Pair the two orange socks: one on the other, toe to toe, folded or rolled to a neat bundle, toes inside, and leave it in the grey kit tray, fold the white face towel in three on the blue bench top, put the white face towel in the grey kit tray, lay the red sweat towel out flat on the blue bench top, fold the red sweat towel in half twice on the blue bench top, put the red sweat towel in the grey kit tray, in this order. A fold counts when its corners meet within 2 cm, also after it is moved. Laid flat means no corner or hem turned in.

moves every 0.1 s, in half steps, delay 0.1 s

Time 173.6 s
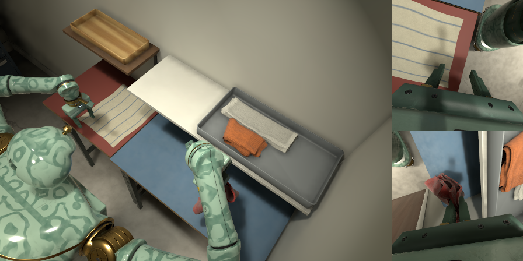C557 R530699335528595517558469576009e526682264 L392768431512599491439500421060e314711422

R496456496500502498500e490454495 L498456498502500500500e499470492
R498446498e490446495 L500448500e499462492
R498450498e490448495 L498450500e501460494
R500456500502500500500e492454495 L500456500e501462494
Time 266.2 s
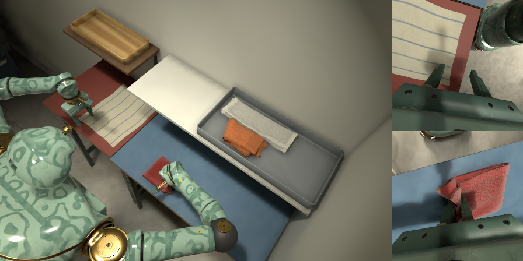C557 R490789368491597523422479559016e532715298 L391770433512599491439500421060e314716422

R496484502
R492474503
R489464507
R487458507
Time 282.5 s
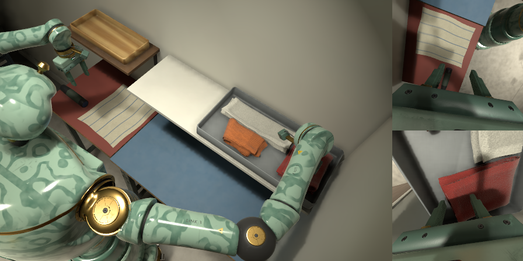C557 R592699343517599502561488578060e541654284 L394723452513599492446500416060e321673428

R492450499497500506514
R480446496497500512500
R469444493498500518510
R465448490498500520500
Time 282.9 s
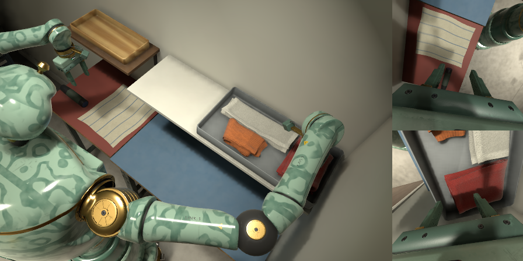C557 R588688342508600501561494579084e540650286 L394723452513599492446500416060e321673428

R471458491498500518500
R482476496
R492490497500500504500
R498498498
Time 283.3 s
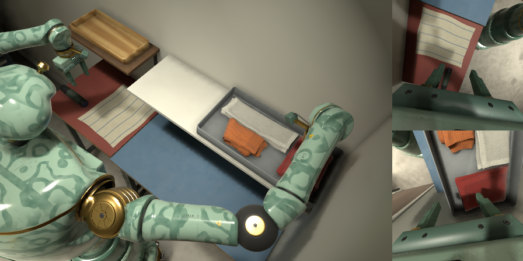C557 R584682341500600500561500579084e540647287 L394723452513599492446500416060e321673428

hold
hold
hold
R491502493
R480504484
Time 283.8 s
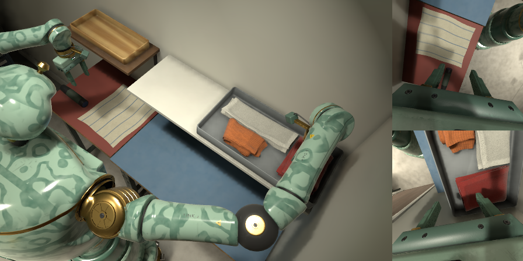C557 R584682341500600500561500579084e540647286 L394723452513599492446500416060e321673428

R467504470
R454506461
R446510456
R445510454
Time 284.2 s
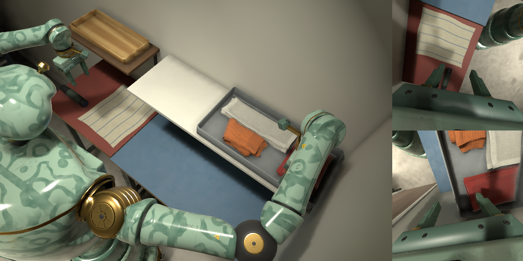C557 R576684334500600500561500579084e538652275 L394723452513599492446500416060e321673428

R443510452500498500500
R445510454
R456508463
R469506474
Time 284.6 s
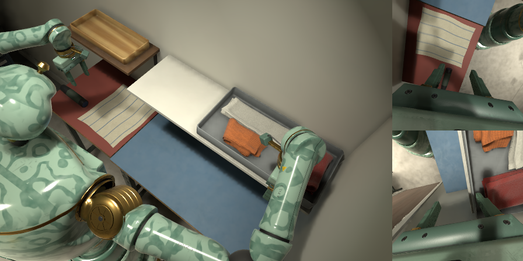C557 R564686324501600500560499580084e534660264 L394723451513599492446500416060e321673428

R483502486
R492500495
hold
hold
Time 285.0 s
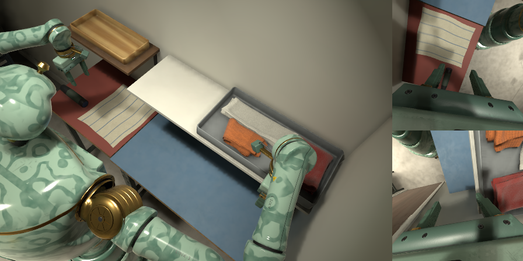C557 R561687322501600500560500580084e533661262 L394723452513599492446500416060e321673428

hold
hold
hold
hold
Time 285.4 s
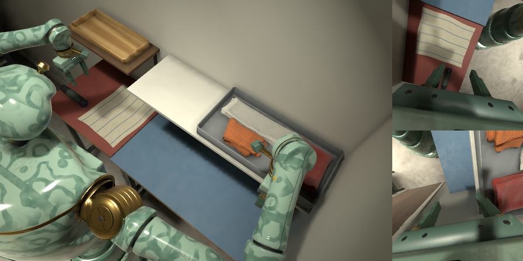C557 R561687322500600500561500580084e533661262 L394723452513599492446500416060e321673428

hold
hold
hold
hold
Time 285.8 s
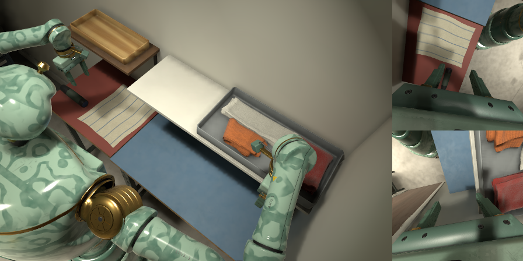C557 R561687322500600500561500580084e533661262 L394723452513599492446500416060e321673428

done
